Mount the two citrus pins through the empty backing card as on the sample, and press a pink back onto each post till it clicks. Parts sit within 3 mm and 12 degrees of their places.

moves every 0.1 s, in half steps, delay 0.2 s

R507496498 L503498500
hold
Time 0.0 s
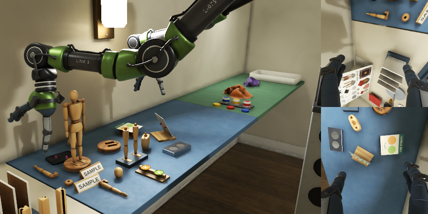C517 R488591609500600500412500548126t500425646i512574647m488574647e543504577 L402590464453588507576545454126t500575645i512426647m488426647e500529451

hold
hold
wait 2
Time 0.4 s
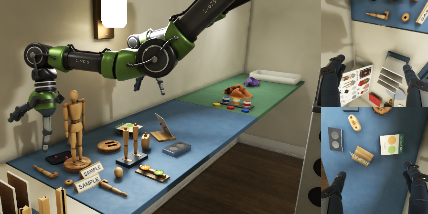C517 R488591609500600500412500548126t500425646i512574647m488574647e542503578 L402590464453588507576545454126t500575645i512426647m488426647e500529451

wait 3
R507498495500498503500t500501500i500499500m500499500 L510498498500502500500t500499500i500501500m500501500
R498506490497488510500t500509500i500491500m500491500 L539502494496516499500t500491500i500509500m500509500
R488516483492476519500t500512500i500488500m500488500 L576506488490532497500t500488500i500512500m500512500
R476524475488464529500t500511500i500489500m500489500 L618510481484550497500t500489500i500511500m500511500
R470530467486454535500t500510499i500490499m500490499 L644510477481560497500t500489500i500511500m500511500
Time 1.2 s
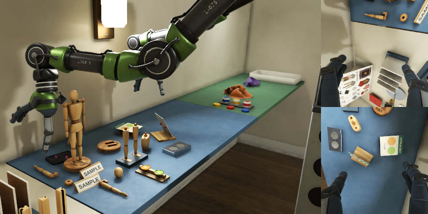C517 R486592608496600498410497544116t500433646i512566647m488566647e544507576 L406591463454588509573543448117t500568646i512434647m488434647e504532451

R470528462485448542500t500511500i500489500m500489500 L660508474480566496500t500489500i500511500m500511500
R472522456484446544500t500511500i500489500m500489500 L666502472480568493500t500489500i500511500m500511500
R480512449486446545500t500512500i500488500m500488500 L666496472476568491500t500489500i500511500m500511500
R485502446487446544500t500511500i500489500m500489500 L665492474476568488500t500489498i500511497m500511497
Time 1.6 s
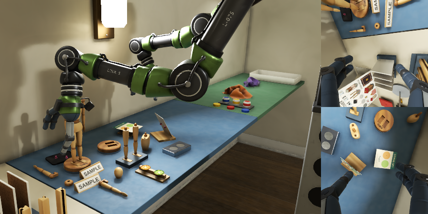C517 R481597603477596486404480519090t500446646i512553647m488553647e549516573 L430593459460590514551535422090t500554646i512447647m488447647e528546447

R493492442487444544500t500511500i500489500m500489500 L664486475477566486500t500489494i500511493m500511493
R499482442485444542500t500511500i500488500m500488500 L665482477477564484500t500488488i500512487m500512487
R506472440485444542500t500512500i500488500m500488500 L666478479476562482500t500488485i500512486m500512486
R512466439485444542500t500512500i500488500m500488500 L666476479474562481500t500495497i500501500m500501500
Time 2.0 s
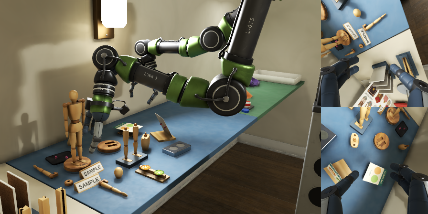C517 R478596593462587469410458492064t500459646i512540647m488540647e559527567 L456591455472595516520522404062t500540640i512462640m488462640e551552442

R516460440486444545500t500512500i500488500m500488500 L663474480474562481500t500493498i500505499m500505499
R517454442486444545500t500513500i500488500m500488500 L663474477475562479500t500498498i500500499m500500499
R518452444487446544500t500513500i500487500m500487500 L658474476477562481500t500494496i500506496m500506496
R518452447487450541500t500503499i500497499m500497499 L651474472480560481500t500490494i500508496m500508496
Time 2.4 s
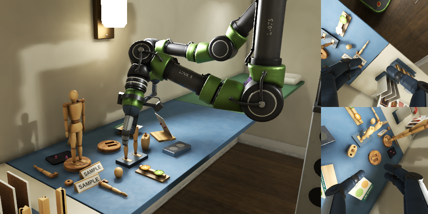C517 R479590583455574450429436471035t500473646i512526647m488526647e567535563 L483587452486599509487507401046t500531634i512468635m488468635e572552436

R516458453488456537500t500510496i500491497m500491497 L634478471484554482500t500501498i500500497m500500497
R512466461490464531500t500502500i500498500m500498500 L611480473489544485500t500503499i500499498m500499498
R506478474493476520500t500510497i500492498m500492498 L574488481493528489500
R504488485t500515494i500489496m500489496
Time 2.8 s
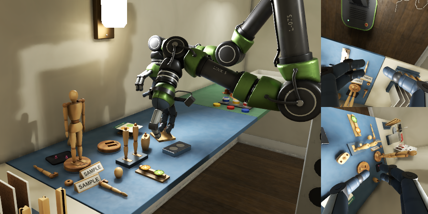C517 R482583575456560433453421460017t500483644i512517645m488517645e573539561 L506583447498600501457500410040t500529629i512471631m488471631e590547425

Rt500500501i500500501m500500501
Rt500503499i500497499m500497499
Rt500491504i500505503m500505503
L504498498500500500500
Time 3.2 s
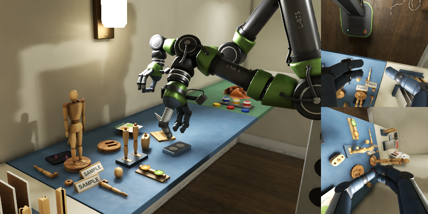C517 R482582573457557430459419459006t500489643i512512645m488512645e573539561 L511583446500600500452500412043t500531629i512470631m488470631e594545422

Rt500495503i500503502m500503502 L504498498
hold
R504496498 L504498498
L505498497
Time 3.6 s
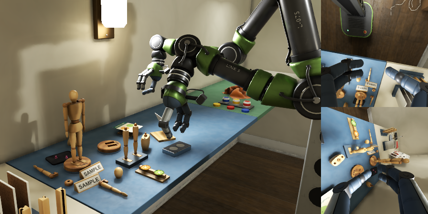C517 R482582573457557430459418459014t500484645i512515647m488515647e573539561 L511582446500600500452500412043t500531629i512470631m488470631e594545422

hold
L504500498
hold
hold
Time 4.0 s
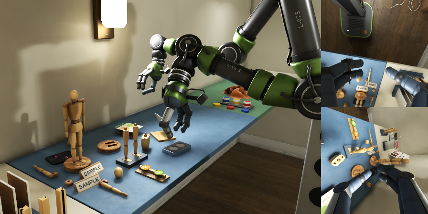C517 R482581573457557430459419459014t500484646i512515647m488515647e573539561 L511582446500600500452500412043t500531629i512470631m488470631e595545422

B501499500
B507494497
B517487494
B529478490
B538470487
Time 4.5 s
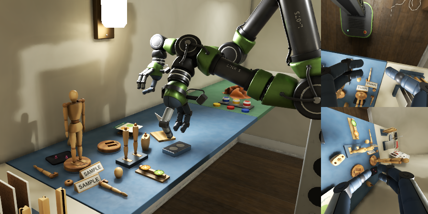C517 R482581576456557431459419459014t500484646i512515647m488515647e573539564 L510583449500600500451500413043t500531629i512470631m488470631e593545426

B546464484
B550460482
B552459482
B551459482
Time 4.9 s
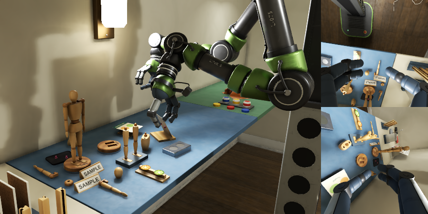C517 R477581604453557432457419461014t500484646i512515647m488515647e568539586 L500582475500600500447500415043t500531629i512470631m488470631e581545447

B547463483
B541467485
B533474488
B524481492
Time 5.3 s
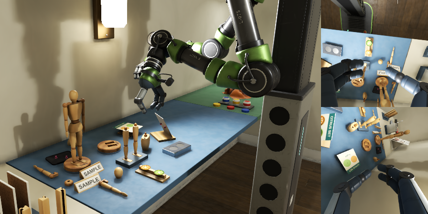C517 R474582633450557435455418463014t500484646i512515647m488515647e564540611 L490582504500600499443500418044t500531629i512470631m488470631e571545471

R502496491 B512490495
hold
hold
hold
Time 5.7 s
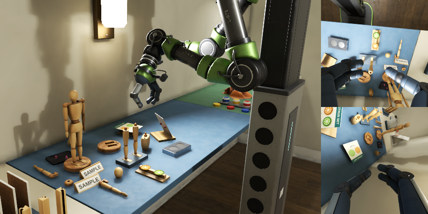C517 R473582643449557435455418464014t500484646i512515647m488515647e563540619 L488582514500600499442500419044t500531629i512470631m488470631e568545479

hold
hold
hold
hold
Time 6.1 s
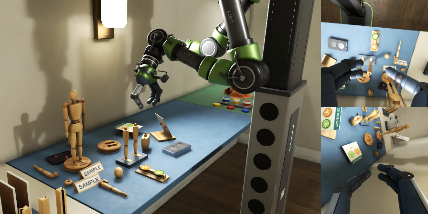C517 R474581641449557436455419464014t500484646i512515647m488515647e563539619 L488583512500600500442500419044t500531629i512470631m488470631e567545479

L504498498
hold
hold
hold
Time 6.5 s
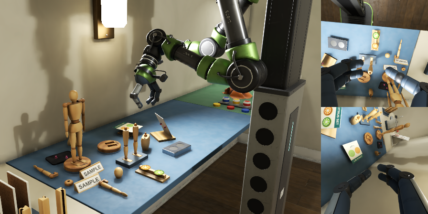C517 R474581642449557435455418464014t500484646i512515647m488515647e563540619 L488582513500600500442500419044t500531629i512470631m488470631e568545479

hold
hold
R503502500 L503502500
R503510500e500512500 L503510500e500512500
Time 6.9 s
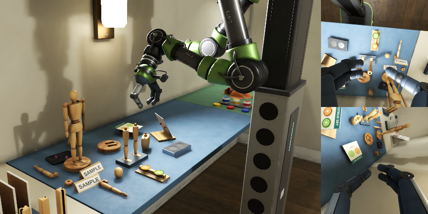C517 R473581642449557436455419464014t500484646i512515647m488515647e563539619 L488582513500600500442500419044t500531629i512470631m488470631e567545479

R503522497e500524500 L503522497e500524500
R503536497e499540502 L503538497e499542502
R501550498e499550502 L501550498e499552502
R501562498e499556502 L500562500e500556500
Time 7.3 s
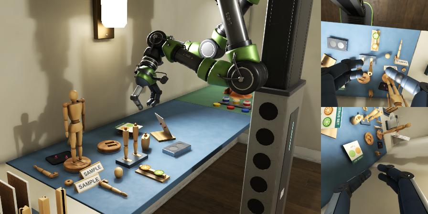C517 R474584642449557436455419464014t500484646i512515647m488515647e563542619 L488586512500600500442500419044t500531629i512470631m488470631e568548479

R500566500e499556502 L500568500e500556500
R501562498e500556500 L501564498e500556500
R503558500e500556500 L504558498e500556500
R503554500e500556500 L504556498e500556500
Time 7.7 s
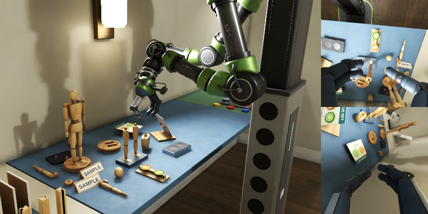C517 R473595642449557435455418464014t500484646i512515647m488515647e563552619 L488596513500600500442500419044t500531629i512470631m488470631e568557479

R503554500e499556502 L503556500e499556502
R501552498e499554502 L501554498e499558502
R501554498e499556502 L500554500e499558502
R501554498e499556502 L500554500e499558502
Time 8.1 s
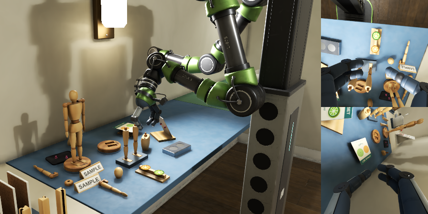C517 R474604642449557436455418464014t500484646i512515647m488515647e563561619 L488605512500600500442500419044t500531629i512470631m488470631e568566479

R501556498e499556502 L501556498e499558502
R501554498e499556502 L501554498e499558502
R501556498e499556502 L501556498e499558502
R501554498e499556502 L501554498e499558502
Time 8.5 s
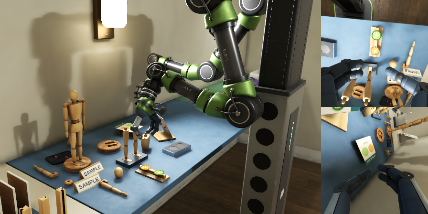C517 R474613642449557435455418464014t500484646i512515647m488515647e563570619 L488614513500600500442500419044t500531629i512470631m488470631e568575479

R501556498e499556502 L501556498e499558502
R501554498e499556502 L501556498e499558502
R503554500e499556502 L503556500e499558502
R503550500e499556502 L503550500e497558500
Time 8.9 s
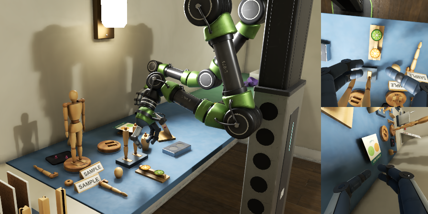C517 R474622642449557435455418464014t500484646i512515647m488515647e563579619 L488624512500600500442500419044t500531629i512470631m488470631e568584479

R503542500e499554502 L503542500e496556502
R501528498e499540502 L501528498e496542502
hold
hold
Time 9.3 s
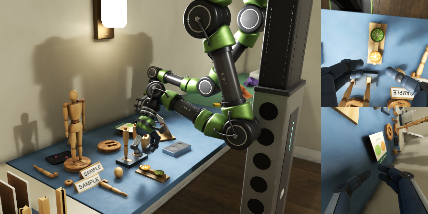C517 R474630642449557436455419464014t500484646i512515647m488515647e563588619 L488631513500600500442500419044t500531629i512470631m488470631e568593479

hold
L503520497
L504538495
L505556494
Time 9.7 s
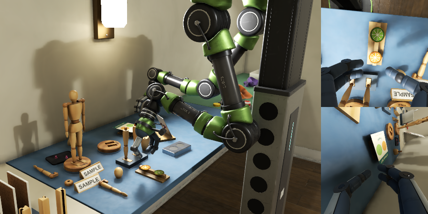C517 R474630642449557436455418464014t500484646i512515647m488515647e563589619 L488632512500600500442500419044t500531629i512470631m488470631e568594479

L504562495
L503556497
L504544498
L503528500
